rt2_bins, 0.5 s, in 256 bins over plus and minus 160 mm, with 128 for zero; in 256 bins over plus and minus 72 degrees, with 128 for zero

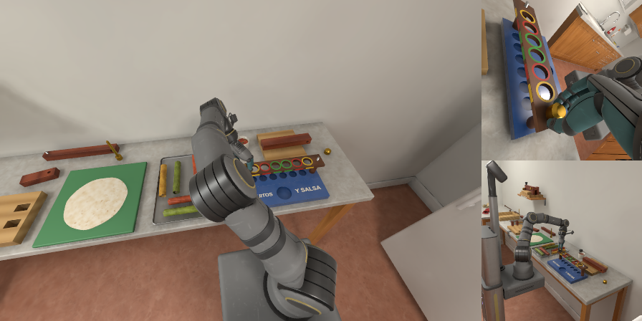R 415 66 110, 0 0 -100, -76 -64 0, 21, tips 11 20 104, 18 54 106, 4 54 105. Base. Head -10 50. Camera 16 146 630, 63 -11 -77, -17 -99 0

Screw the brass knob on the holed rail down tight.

0 128 128 128 128 127 128 149 128 119 129 128 138 129 128 136 129 128 128 128 128 128
